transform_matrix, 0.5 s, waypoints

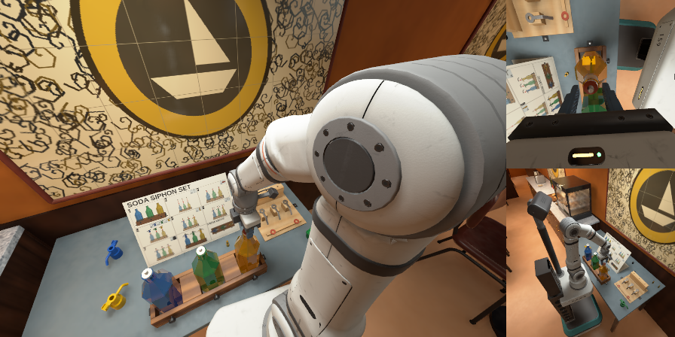R 339 52 1023, 1 0 -100, -99 -16 -1, 41. Base. Camera 5 126 1578, 73 -21 -65, -28 -96 0
matrix: 0.161 -0.987 0.006 0.339 -0.987 -0.161 -0.003 0.052 0.004 -0.006 -1.000 1.023; gripper: 0.041
base: 0.000 0.000 0.000

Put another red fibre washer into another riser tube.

matrix: 0.161 -0.987 0.008 0.357 -0.987 -0.161 -0.003 0.009 0.005 -0.007 -1.000 1.063
